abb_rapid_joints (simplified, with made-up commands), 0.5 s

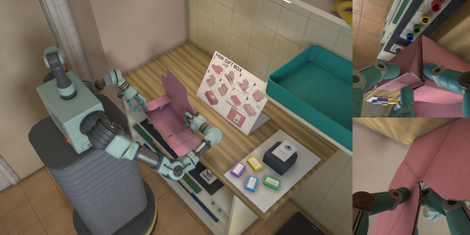R joints 33 30 -22 70 143 -97 -140, 528 -141 901, 5 98 -20, -99 7 9, 0, tips 0 -10 144, 3 3 141, -7 3 143. L joints 20 31 -30 134 86 -111 -26, 391 87 876, 28 -51 -81, 54 78 -31, 32, tips 0 26 147, 22 -13 146, -14 -14 144. Torso joints 386. Base. Camera -184 -1024 2191, 38 53 -76, 77 -63 -5
T_ROB_R: MoveAbsJ [32.5,30.1,-21.9,69.6,143.5,-96.6,-139.7], v10, fine, tool0;
T_ROB_R: g_MoveTo 0.0;
T_ROB_R: Set_thumb [0.0,-10.2,143.8];
T_ROB_R: Set_index [2.7,3.2,141.3];
T_ROB_R: Set_middle [-7.4,3.4,143.1];
T_ROB_L: MoveAbsJ [20.3,30.7,-30.2,133.9,86.1,-111.0,-26.1], v10, fine, tool0;
T_ROB_L: g_MoveTo 31.7;
T_ROB_L: Set_thumb [0.0,26.3,147.3];
T_ROB_L: Set_index [21.9,-12.6,146.5];
T_ROB_L: Set_middle [-13.8,-14.5,143.9];
Set_torso [385.9];
Set_base [0.0,0.0,0.0];

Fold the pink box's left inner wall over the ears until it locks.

T_ROB_R: MoveAbsJ [32.2,30.0,-22.3,69.1,143.0,-97.0,-139.7], v20, fine, tool0;
T_ROB_R: g_MoveTo 6.8;
T_ROB_R: Set_thumb [0.0,6.4,133.8];
T_ROB_R: Set_index [-11.8,-6.8,128.9];
T_ROB_R: Set_middle [12.6,-6.9,128.3];
T_ROB_L: MoveAbsJ [7.2,28.9,-16.7,133.7,83.3,-95.9,-46.9], v150, fine, tool0;
T_ROB_L: g_MoveTo 42.8;
T_ROB_L: Set_thumb [0.0,22.2,146.2];
T_ROB_L: Set_index [22.2,-12.4,146.3];
T_ROB_L: Set_middle [-39.9,-11.4,149.6];
Set_base [0.1,0.0,0.0];
